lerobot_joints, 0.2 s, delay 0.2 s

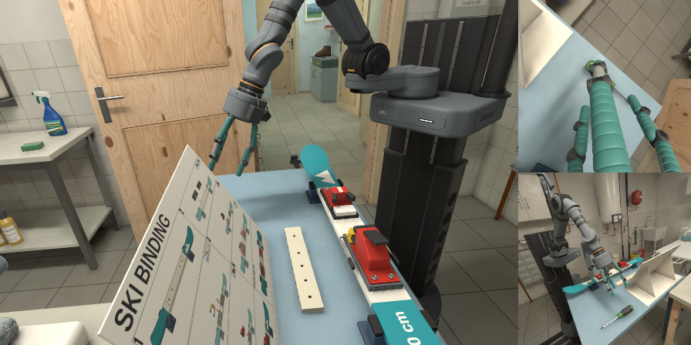R joints 29 -20 30 118 -35 7 -30, 651 -164 151, 44 -13 -89, 69 -58 43, 80. Torso joints 843. Base. Camera 960 476 471, -49 -75 -45, -81 58 -7
{"j1.pos": 29.1, "j2.pos": -20.4, "j3.pos": 30.1, "j4.pos": 117.7, "j5.pos": -35.2, "j6.pos": 7.1, "j7.pos": -30.4, "grip.pos": 63, "t1.pos": 843.2, "forward.pos": 0.0, "left.pos": 0.0, "turn_left.pos": 0.0}

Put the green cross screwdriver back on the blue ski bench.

{"j1.pos": 19.6, "j2.pos": -6.1, "j3.pos": 25.2, "j4.pos": 124.9, "j5.pos": -43.2, "j6.pos": 0.6, "j7.pos": -23.1, "grip.pos": 63, "t1.pos": 843.4, "forward.pos": -0.1, "left.pos": 0.0, "turn_left.pos": 0.0}
